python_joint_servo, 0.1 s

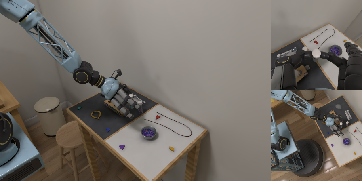R joints -49 30 -51 137 -134 19 -90, 656 -107 143, 60 -50 -62, -64 -77 1, 16, tips 0 -23 158, 30 97 175, 0 17 159, -30 98 175. Torso joints 481. Base. Camera 93 -757 766, 56 62 -55, 72 -70 -5
arm.servo_j([-0.848, 0.518, -0.887, 2.392, -2.333, 0.339, -1.574])
arm.gripper.move(0.016)
arm.move_thumb(0.000, -0.023, 0.158)
arm.move_index(0.030, 0.097, 0.175)
arm.move_middle(0.000, 0.017, 0.159)
arm.move_ring(-0.030, 0.098, 0.175)
torso.move(0.481)
base.move(0.000, 0.000, 0.000)

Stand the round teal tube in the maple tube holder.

arm.servo_j([-1.002, 0.473, -1.027, 2.370, -2.055, 0.274, -1.864])
arm.gripper.move(0.001)
arm.move_thumb(0.000, -0.015, 0.154)
arm.move_index(0.030, 0.095, 0.176)
arm.move_middle(0.000, 0.006, 0.154)
arm.move_ring(-0.030, 0.096, 0.175)
